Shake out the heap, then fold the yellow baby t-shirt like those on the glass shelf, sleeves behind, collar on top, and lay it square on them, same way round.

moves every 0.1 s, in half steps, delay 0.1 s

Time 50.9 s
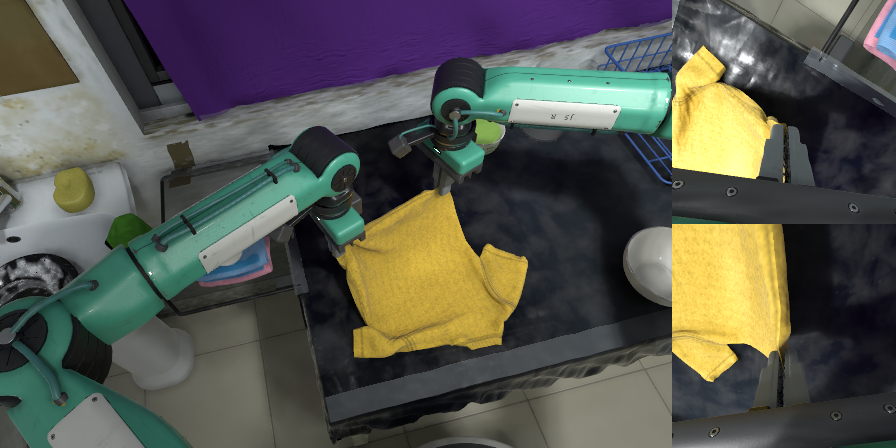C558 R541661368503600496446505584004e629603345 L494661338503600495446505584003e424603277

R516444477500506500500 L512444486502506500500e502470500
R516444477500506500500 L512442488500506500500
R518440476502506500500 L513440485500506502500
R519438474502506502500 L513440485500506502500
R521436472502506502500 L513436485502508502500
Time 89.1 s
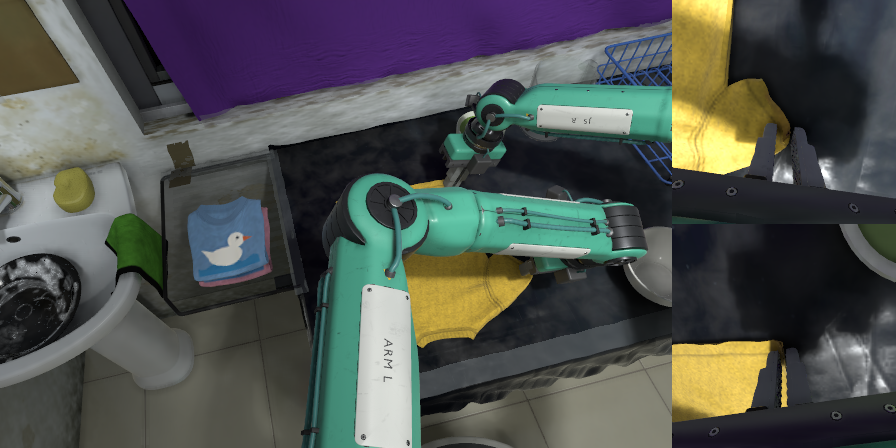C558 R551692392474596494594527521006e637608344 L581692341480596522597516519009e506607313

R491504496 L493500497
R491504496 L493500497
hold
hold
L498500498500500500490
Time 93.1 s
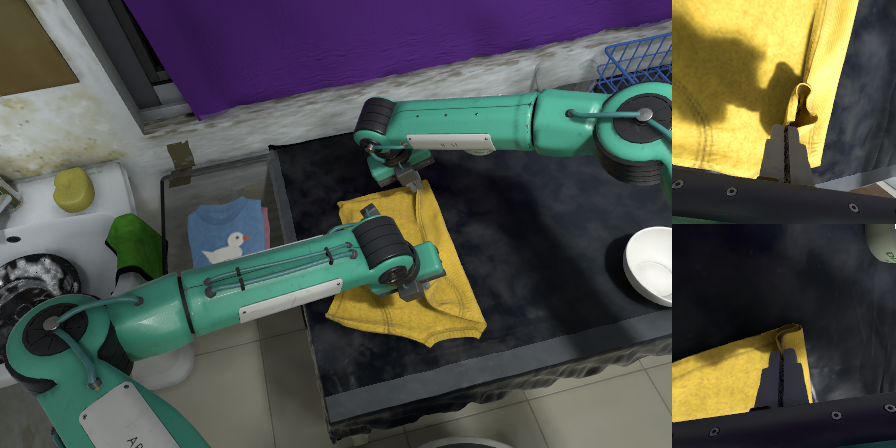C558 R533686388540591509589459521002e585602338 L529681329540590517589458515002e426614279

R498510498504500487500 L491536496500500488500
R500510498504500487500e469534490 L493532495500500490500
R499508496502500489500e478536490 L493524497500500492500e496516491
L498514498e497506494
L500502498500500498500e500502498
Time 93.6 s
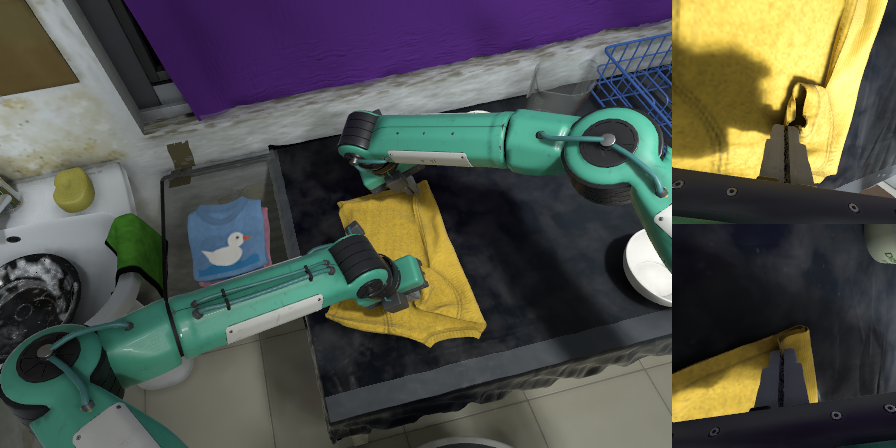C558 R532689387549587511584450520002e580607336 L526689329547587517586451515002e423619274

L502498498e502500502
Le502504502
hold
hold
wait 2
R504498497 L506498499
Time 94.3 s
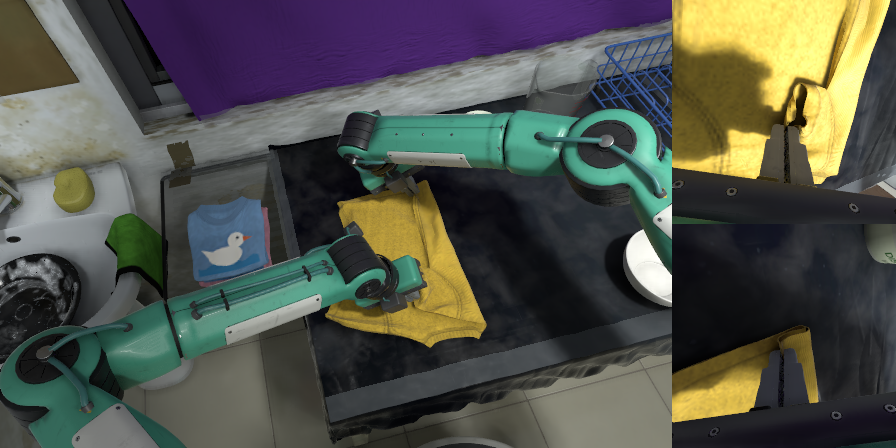C558 R532689388549587511584450520002e579607336 L526689329547587517585450515002e423619274

R506500499
L506498499
hold
hold
hold
R502498498 L504494499
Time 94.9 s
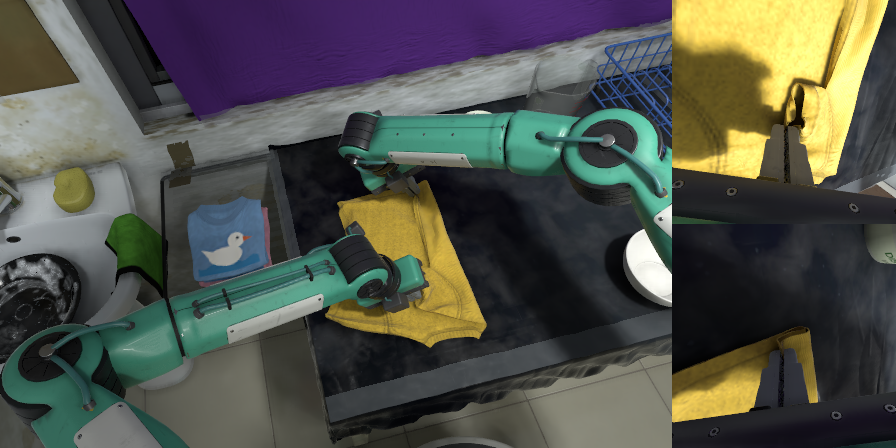C558 R532689388549587511584450519002e580607336 L527689329547587517585450515002e423619274

L508490500
R502500498 L511490502
L513492504
R502502498 L513496504
L513502504
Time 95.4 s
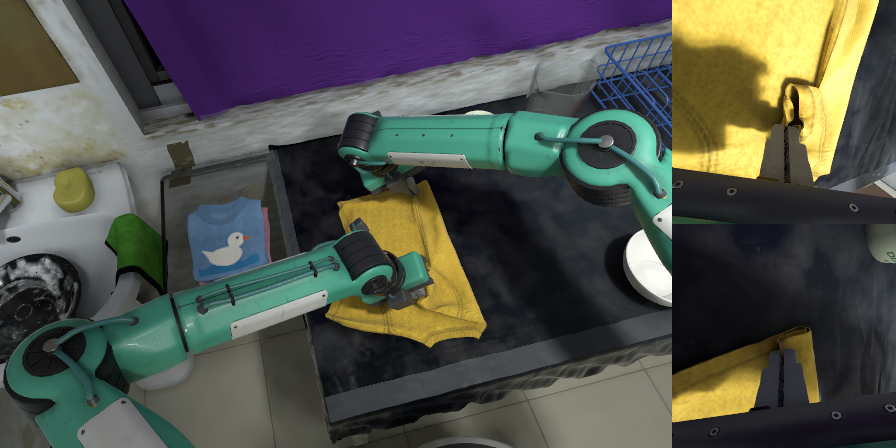C558 R532689388549587511584450520002e579608336 L529687330547587517586450515002e424619276

R502500498 L513504502
L511504502
L506504501
hold
hold
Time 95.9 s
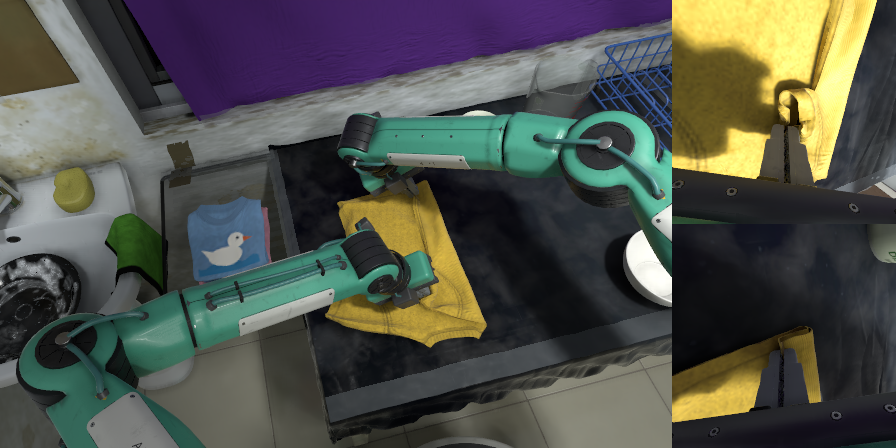C558 R532690387549587511584450519002e579608336 L531689330547587517585450515002e426620278

hold
R504498497500500500510 L502498498500500500510
R502498498500500500506 L502496498500500500506
hold
hold
R502498500500500500508 L502498500500500500508
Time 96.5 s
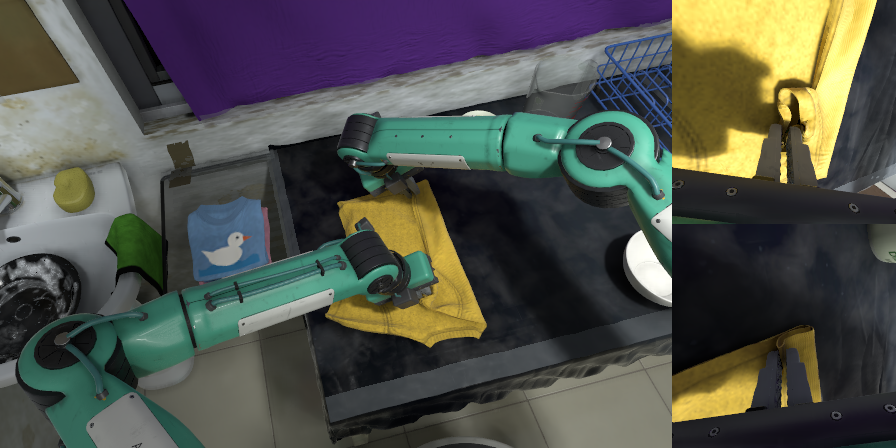C558 R532690387549587511584450520007e579608336 L531688330547586517585450515007e426620278

R502496498 L500496500
R502494498500500500508 L500496498500500502507
R500494498 L500494498
R497494496 L498490498500500500500
R493486495 L495484497
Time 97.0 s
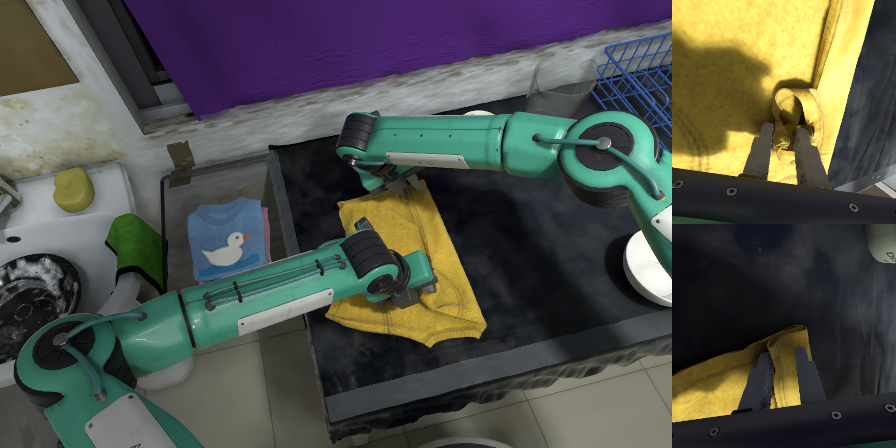C558 R531689387549586511584450520022e579608336 L530688330547587517586451515022e426619278

R491474494 L493478495500500500503
R487468494 L491470494
R487466494500500500504 L487466494
R489466494 L483468495
R497468494500500502500 L479470496
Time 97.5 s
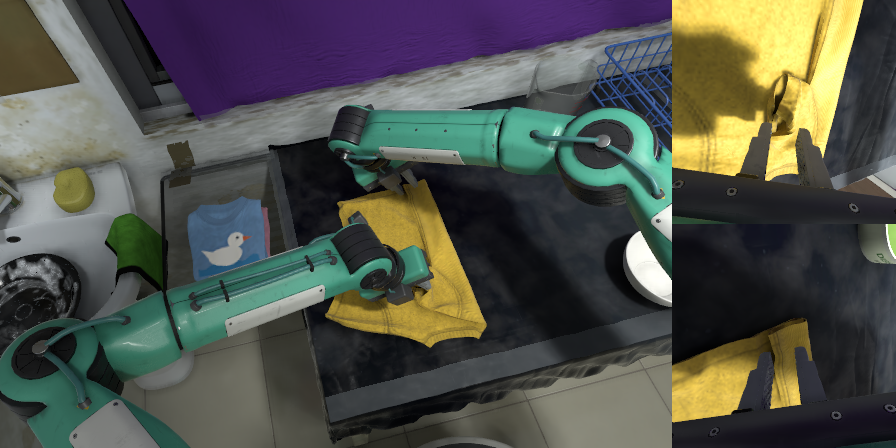C558 R528682386549586511584450520027e576604334 L527681329547587517586451515025e422615274

R505472493501500506500 L473474495500500502500
R512474486501500508500 L463476497499500504503
R516474479502500512500 L453478501497500507500e479478474
R521474474501500516500 L443478503498498509500e481476473
R525474471501500518503 L438480504498498511500e480480471
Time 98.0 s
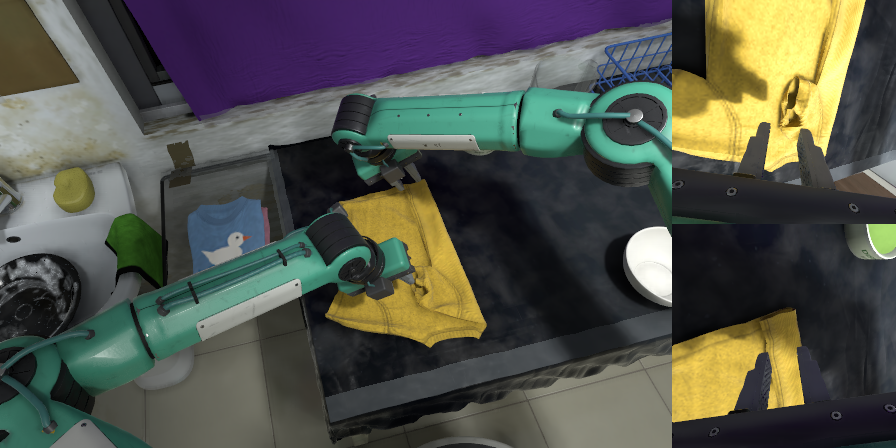C558 R529676384544589512587454519026e583597337 L518675329545588516587453516028e418612269

R524478467501500518500 L438480506498498511500e483486473
R521478470502500520500 L440480505498498509500e483484477
R519482474501500518500 L448484504498500509503
R518484476501500514500 L456488504498500509500
R513490483500498508500 L472490503
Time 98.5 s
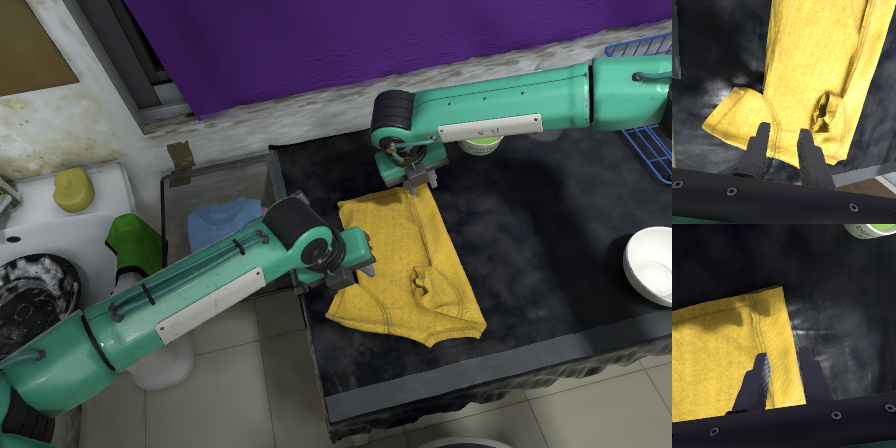C558 R534671376528595514593469519029e602587341 L502670330537592515590461518029e413607261

R507494493 L488494500
hold
hold
hold
hold
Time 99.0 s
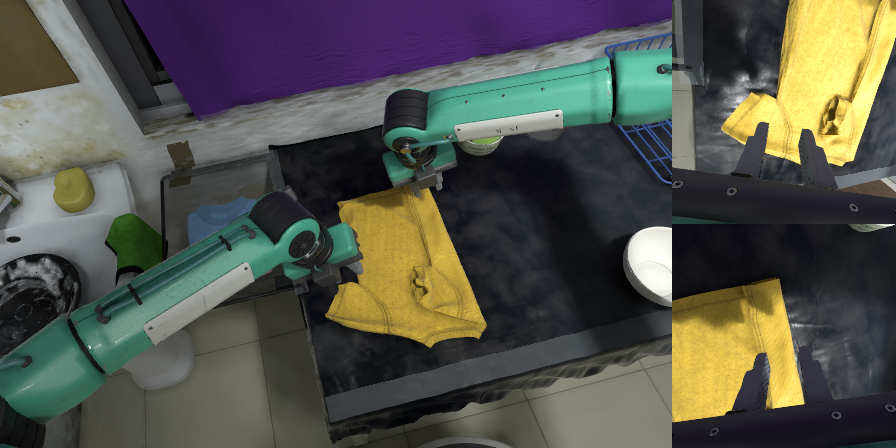C558 R535669374525596514594473520029e606586342 L498669331535592514591463518031e412606259

hold
R504498489498494500500 L499498506
R504498479494486501500 L496498513498500500500
R507498470493480503500 L493498518
R506498466491474504500 L490498522496498503500
R507498460490470502500 L489498527496498503500
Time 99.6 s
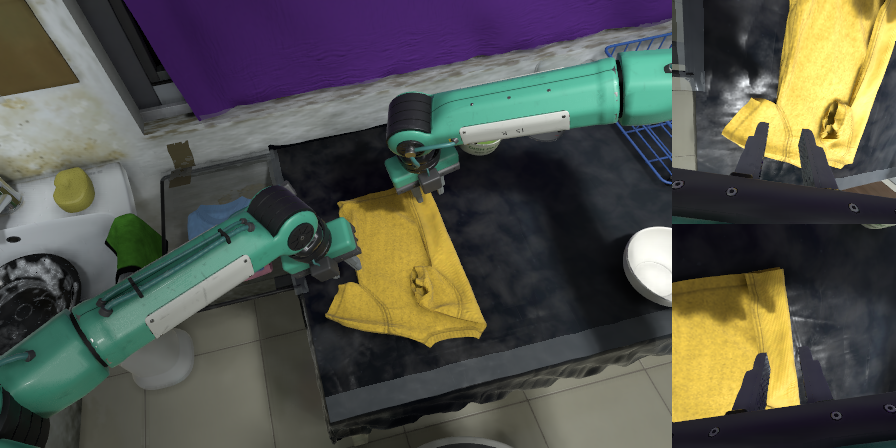C558 R536670370522597513592475531029e610585342 L496669334535593513591463519031e413606261

R508498458488468502500 L489498529
R507498454486466503500 L487498529496500501500
R507498454486464503497 L486498531496498503500
R506498454486462503500e511504502 L486498533496498503500e515494524
R506498454486464503500e517508503 L486498533
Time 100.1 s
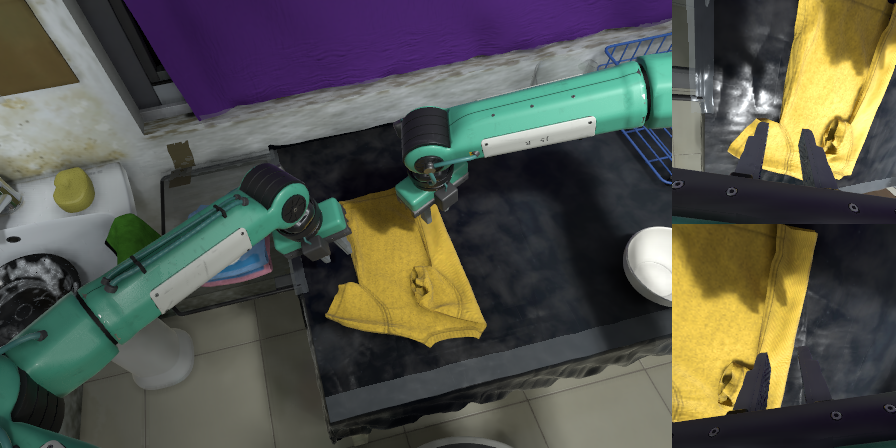C558 R537669360518598509579481558026e615585343 L493669341534594511591465521031e415607264

R506498456488464502500e517510503 L486496533498500502500
R504498458489464504500e517510503 L488498533496500503500
R501498463491468504500 L490498532
R502498467493470503500 L491500530
R498500470494470503500 L495500529500500502500
